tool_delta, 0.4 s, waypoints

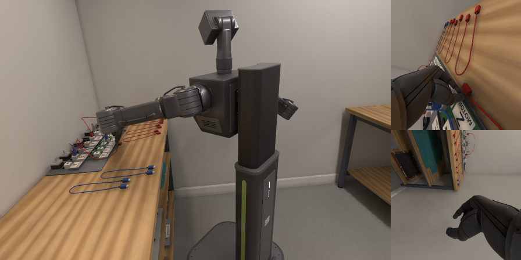R 225 389 1563, -1 70 72, -100 -5 3, 13, tips 13 21 104, 13 57 105, 5 37 62, -8 34 55, -18 33 50. L -479 502 1212, -30 95 3, -10 0 -99, 0, tips 13 -30 105, 13 -49 106, 6 -37 62, -8 -34 56, -18 -33 50. Base. Camera 526, -2 36 93, 100 6 0

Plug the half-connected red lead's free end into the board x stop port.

R500500500500500500499t500499500i500500500m500500500r500500500l500500499 L503507499492499476501t500500500i500500500m500500499r500500500l500500499 B500500500
